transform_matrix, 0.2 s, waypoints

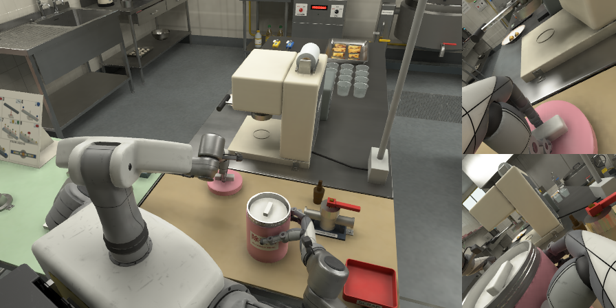R 484 -36 112, 1 97 -26, 100 0 0, 104, tips 7 -26 126, 25 104 136, 6 103 135, -11 102 132. L 627 264 46, 0 0 -100, -87 -50 0, 7, tips 16 -34 134, 17 -65 136, 7 -49 68, -11 -47 60. Base. Camera -130 -356 854, 64 49 -59, 59 -81 -4
right matrix: -0.001 1.000 0.005 0.484 0.259 -0.005 0.966 -0.036 0.966 0.002 -0.258 0.112; gripper: 0.104; thumb: 0.007 -0.026 0.126; index: 0.025 0.104 0.136; middle: 0.006 0.103 0.135; ring: -0.011 0.102 0.132
left matrix: 0.500 -0.866 0.000 0.627 -0.866 -0.500 0.004 0.264 -0.003 -0.002 -1.000 0.046; gripper: 0.007; thumb: 0.016 -0.034 0.134; index: 0.017 -0.065 0.136; middle: 0.007 -0.049 0.068; ring: -0.011 -0.047 0.060
base: 0.000 0.000 0.000

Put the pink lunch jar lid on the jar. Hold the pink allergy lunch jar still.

right matrix: 0.002 1.000 -0.002 0.484 0.263 0.002 0.965 -0.034 0.965 -0.003 -0.263 0.111; gripper: 0.098; thumb: 0.001 -0.005 0.132; index: 0.023 0.080 0.136; middle: 0.006 0.083 0.133; ring: -0.011 0.097 0.132
left matrix: 0.496 -0.868 -0.006 0.627 -0.868 -0.496 0.002 0.264 -0.005 0.004 -1.000 0.126; gripper: 0.000; thumb: 0.020 -0.069 0.118; index: 0.024 -0.031 0.118; ring: -0.011 -0.046 0.060
base: 0.000 0.001 0.000
